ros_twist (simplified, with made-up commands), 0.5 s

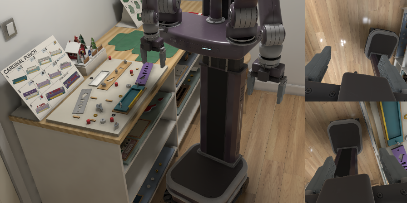R 254 -144 263, 0 0 -100, 8 -100 0, 88. L 364 425 340, 0 0 -100, 0 -100 0, 94. Base. Camera 1393 782 1048, -63 -53 -56, -60 80 -7

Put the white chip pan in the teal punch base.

right_twist: {linear: {x: 0.001, y: 0.000, z: -0.001}, angular: {x: 0.00, y: 0.00, z: 0.00}}
right_gripper: {position: 0.072}
left_twist: {linear: {x: 0.000, y: 0.000, z: 0.000}, angular: {x: 0.00, y: 0.00, z: 0.00}}
left_gripper: {position: 0.094}
cmd_vel: {linear: {x: 0.000, y: 0.000}, angular: {z: 0.000}}
